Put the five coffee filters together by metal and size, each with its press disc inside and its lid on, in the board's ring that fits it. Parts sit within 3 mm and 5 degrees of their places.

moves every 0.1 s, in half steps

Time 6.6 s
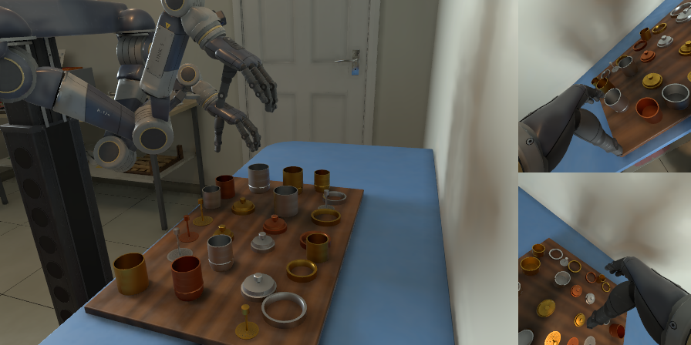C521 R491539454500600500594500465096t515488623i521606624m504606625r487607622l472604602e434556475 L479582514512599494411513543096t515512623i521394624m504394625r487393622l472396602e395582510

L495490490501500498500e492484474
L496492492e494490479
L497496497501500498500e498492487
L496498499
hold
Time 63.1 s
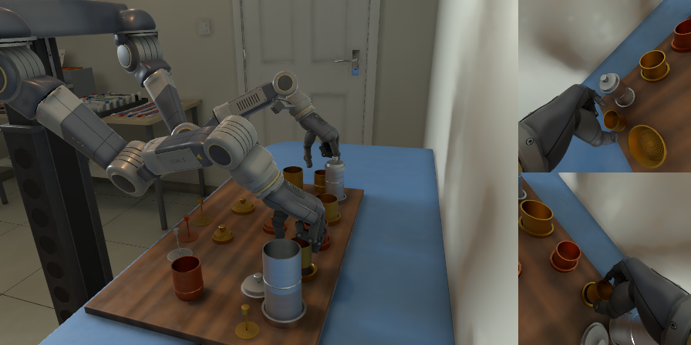C521 R514597404500600500600500498025t515517624i514571625m507543568r490541560l479540554e430569446 L538592498500600500414500552037t515489625i515418626m506456574r490460566l478461559e449575512

hold
hold
hold
R502502501
R504506501
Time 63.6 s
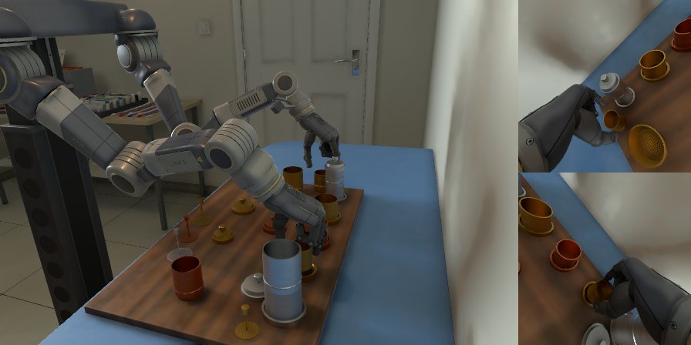C521 R515598404500600500600500498025t515517624i514571625m507543568r490541560l479540554e430569446 L538592498500600500414500552037t515489625i515418626m506456574r490460566l478461559e449575512

R502510501
R499512502
R497516501
R497518501501500498500
R497512501
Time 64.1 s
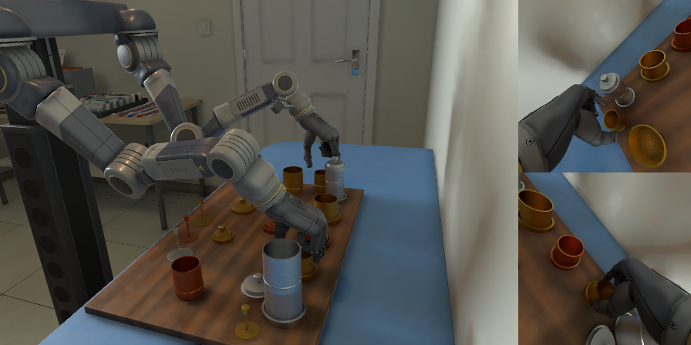C521 R515602404500600500600500498025t515517624i514571625m507543568r490541560l479540554e429570446 L538592498500600500414500552037t515489625i515418626m506456574r490460566l478461559e449575512

hold
hold
Rt499504500i501496500 L497520501t500497500i500504500
Rt500501500i500499500 L497540501t500489500i500512500e487508502
Rt500499500i500501500 L498538499i500512500
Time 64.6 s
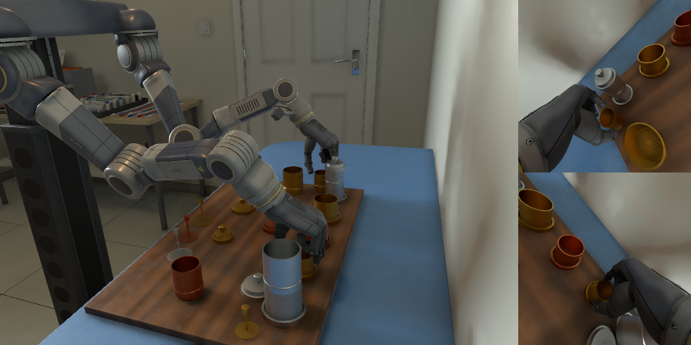C521 R515602404500600500600500498026t515516624i515571626m507543568r490541560l479540554e429571446 L538597498500600500414500552027t515482625i515425626m506456574r490460566l479461559e447576512

R498496499t501498500i500502500 L498522499t500490500i500506500
Rt500497500i500503500 L498510499t500500499
R497490501t500496500i500504500 Lt500497499i501506499m500500498r500500498l500500499
R497472501i500508500m500500503r500500502l500500502e513488505 Lm500500497r500500497l500500497
R499450502t500499500m500500504r500498503 L497494501t500495499i500507499m500500497r500500497
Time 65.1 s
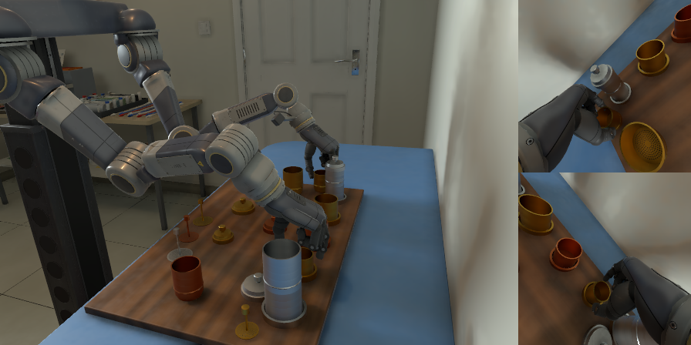C521 R515599404500600500600500498033t515512624i514577626m507543569r490541561l478540555e430570446 L538599498500600500414500552024t515482624i515428626m506456572r490460564l478460558e446576513

R496426501m500500505r500498503 L497472501i500506499m500500497r500500497l501500498
R486414497t500501500r500499503l500500502 L500444500m500500497r500499498l501499498
R461426491 L499418497
R435450486l500500502 L496402494
R417474484r500501501 L491396482500502500500
